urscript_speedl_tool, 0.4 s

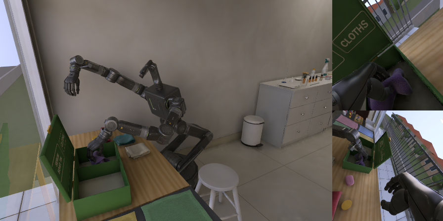R -605 345 1275, 0 100 0, -10 0 -100, 28, tips 15 26 124, 21 68 126, 4 68 125, -13 69 122, -28 71 109. L -404 637 960, 0 100 0, 93 0 37, 12, tips 18 -35 124, 22 -63 126, 4 -62 125, -13 -59 123, -27 -57 109. Base. Camera 1419, -1 35 94, 100 1 0

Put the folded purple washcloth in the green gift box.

speedl(in_tool([0.000, 0.000, 0.000, 0.00, 0.00, 0.00]), a=5) # right
rq_move(181) # right
set_thumb([0.000, 0.000, 0.000]) # right
set_index([0.000, 0.000, 0.000]) # right
set_middle([0.000, 0.000, 0.000]) # right
set_ring([0.000, 0.000, 0.000]) # right
set_little([0.000, 0.000, 0.000]) # right
speedl(in_tool([0.002, 0.000, 0.066, -0.01, 0.00, 0.00]), a=5) # left
rq_move(254) # left
set_thumb([0.000, 0.000, 0.000]) # left
set_index([0.000, 0.000, 0.000]) # left
set_middle([0.000, 0.000, 0.000]) # left
set_ring([0.000, 0.000, 0.000]) # left
set_little([0.000, 0.000, 0.000]) # left
set_base([0.000, 0.000, 0.000])
